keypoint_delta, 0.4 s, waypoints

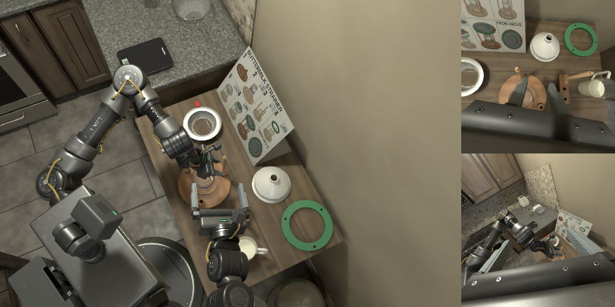R -6 945 298, -12 29 95, 98 18 6, 110. L -10 1333 503, 51 86 10, 20 0 -98, 41. Base. Camera 1592, 3 92 39, 100 -3 0

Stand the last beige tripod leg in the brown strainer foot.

R501500500 L554515412479500457520501458 B500500500
